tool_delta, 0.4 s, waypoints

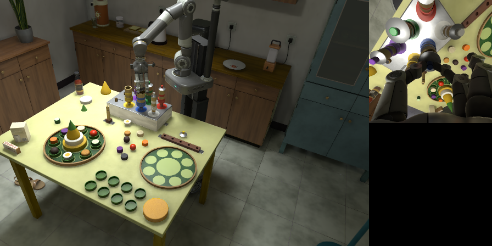R -228 975 1697, 1 100 -6, 28 -6 -96, 12, tips 0 -20 176, 30 95 176, 0 15 178, -30 95 176. Base. Camera 2133, 5 60 80, 100 -8 0

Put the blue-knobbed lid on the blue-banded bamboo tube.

R501500505499501499488t500507498i500500500m500488496r500500500 B500500500
